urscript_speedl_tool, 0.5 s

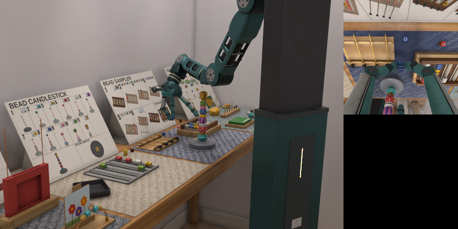R 10 460 1946, 6 100 -4, 85 -3 52, 83, tips 0 -18 153, 15 9 153, -100 58 134. Base. Camera 560, 0 23 97, 100 -1 0

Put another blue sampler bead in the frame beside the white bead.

speedl(in_tool([0.030, 0.239, 0.037, 0.00, 0.00, 0.00]), a=5)
rq_move(137)
set_thumb([0.000, 0.000, 0.000])
set_index([0.000, 0.000, 0.000])
set_middle([0.000, 0.000, 0.000])
set_base([0.000, 0.000, 0.000])
